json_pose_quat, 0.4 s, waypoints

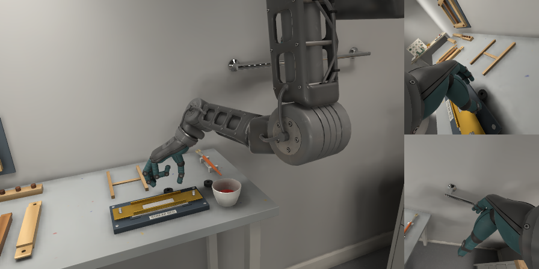R 408 -23 394, 6 12 -99, 97 -24 3, 96, tips 15 -12 123, 21 106 124, 4 106 125, -13 107 122. L 347 411 54, 2 3 -100, -24 -97 -3, 59, tips 15 -10 124, 23 -84 125, 6 -83 125, -10 -40 66. Camera -428 551 477, 89 -29 -35, -33 -94 -5
{"right": {"position": [0.408, -0.023, 0.394], "rotation": [0.030, -0.785, -0.616, -0.060], "gripper": 0.096, "thumb": [0.015, -0.012, 0.123], "index": [0.021, 0.106, 0.124], "middle": [0.004, 0.106, 0.125], "ring": [-0.013, 0.107, 0.122]}, "left": {"position": [0.347, 0.411, 0.054], "rotation": [0.014, -0.992, 0.122, -0.009], "gripper": 0.059, "thumb": [0.015, -0.010, 0.124], "index": [0.023, -0.084, 0.125], "middle": [0.006, -0.083, 0.125], "ring": [-0.010, -0.040, 0.066]}}

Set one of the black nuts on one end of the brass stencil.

{"left": {"position": [0.353, 0.408, 0.049], "rotation": [0.005, -0.998, 0.063, 0.001], "middle": [0.006, -0.084, 0.125], "ring": [-0.010, -0.040, 0.065]}}
